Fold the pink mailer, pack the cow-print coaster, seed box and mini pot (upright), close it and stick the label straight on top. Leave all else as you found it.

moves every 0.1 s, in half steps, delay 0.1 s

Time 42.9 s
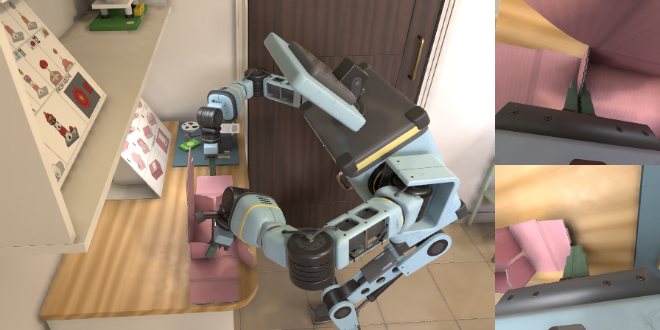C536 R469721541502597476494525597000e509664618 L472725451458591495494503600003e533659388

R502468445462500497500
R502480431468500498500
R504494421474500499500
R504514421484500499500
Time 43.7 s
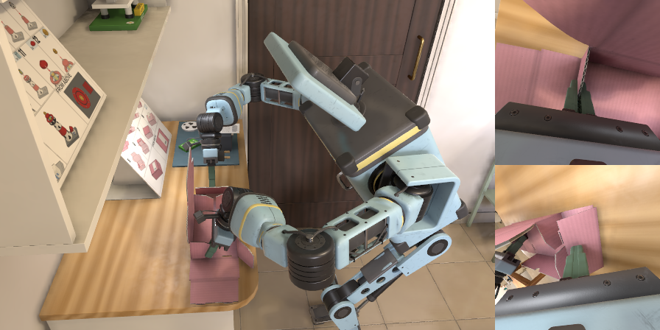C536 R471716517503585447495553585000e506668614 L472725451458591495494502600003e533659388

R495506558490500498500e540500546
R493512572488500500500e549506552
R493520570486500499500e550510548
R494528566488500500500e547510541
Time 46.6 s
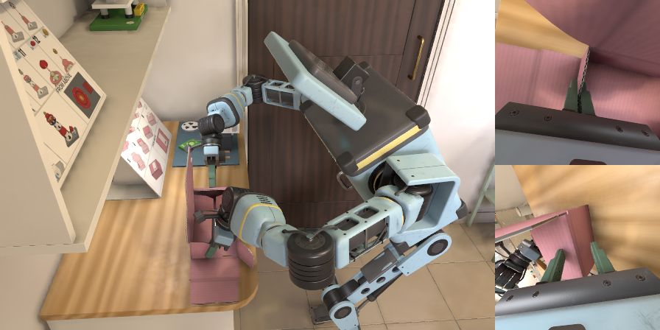C536 R472711508504569428496573569048e507670615 L472725451458591495494503600003e533659388

R499498492502500500503
R498502500500500500503
hold
hold
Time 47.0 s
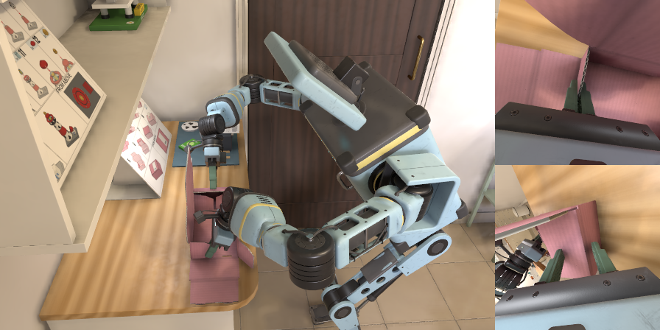C536 R473709505504571429496571570051e505669612 L472725451458591495494502600003e533659388

hold
R499502492506500501500 L502512498495500493490
R501502484512498500512 L502508500496500491500
R504502478514498501500 L502506500496502491500
R504502478516500503500 L502504500494502491500
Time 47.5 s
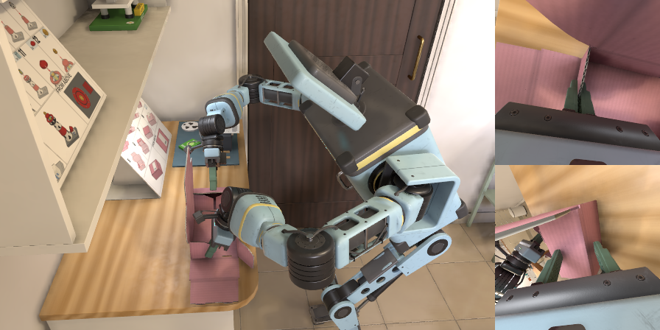C536 R473709504504573431496569572058e503668610 L472725451459591495493502600002e533659388

R504508478522500504500e474470463 L502504500
R504518480529500507500e470468452
R501524486533502510500
R499528492532502512500
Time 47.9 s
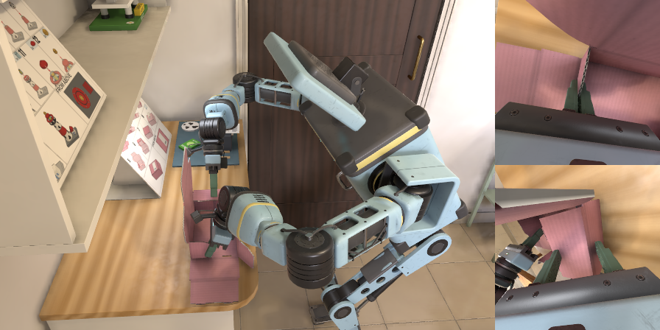C536 R474711499502584445493554584063e498663602 L472724451462592496493502600002e533659389

R496528497530502516500
R496528501527504519497
R495526503527504521500
R493524505527504521495
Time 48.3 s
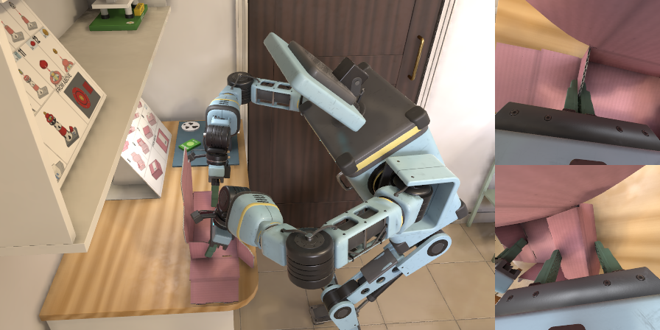C536 R474716498492593464491536593062e493659592 L472724451462592496494502600002e533659389

R493522505524506523500
R493522507524506525493e489482457
R492516511522506524500
R490510512520508526461
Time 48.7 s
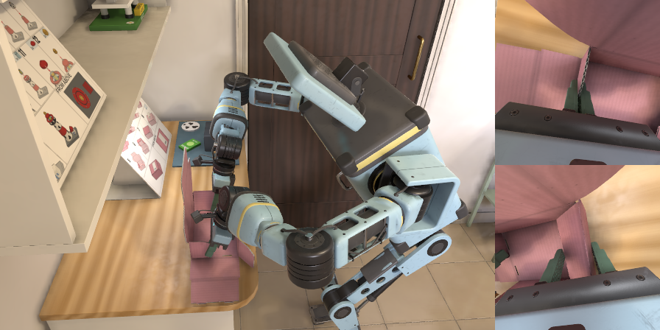C536 R472722499473595485490513599048e491655583 L472724451462592496494502600002e533658389

R490510521513506529500 L500506498494500497500
R492506523507504530500
R494504513503502519500
hold
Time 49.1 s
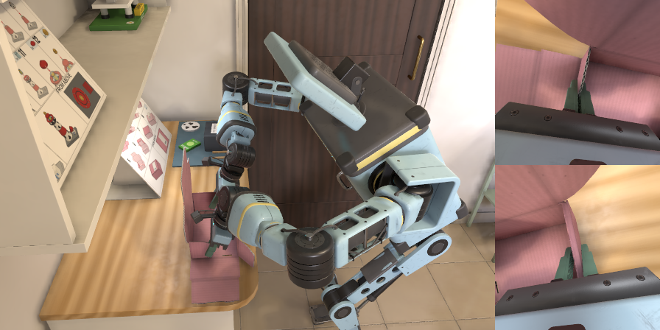C536 R471723503452588496493501600012e490654579 L472724451462592496494502600002e533658389

hold
R496504501502502500497
R496504501502502500494
R496504501500502500495
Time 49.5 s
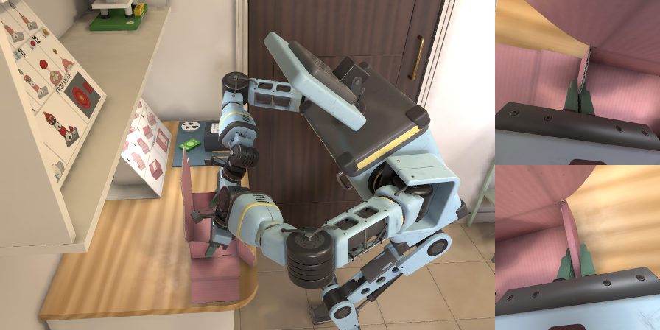C536 R471723503450587496493500600011e490654579 L472724451462592496494502600002e533659389

hold
hold
R496502499
hold
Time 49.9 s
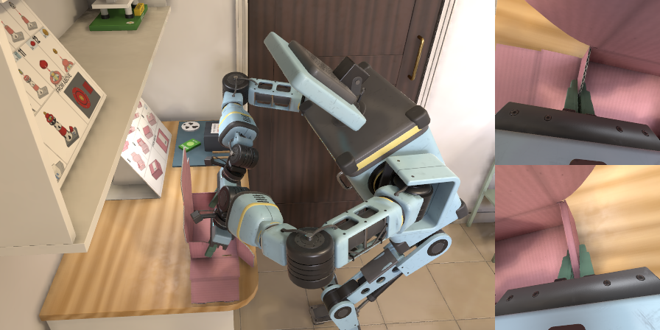C536 R471724503450587496493500600008e490654579 L472724451462592496494502600002e533659389

R496502499500502500500
hold
hold
R496512499
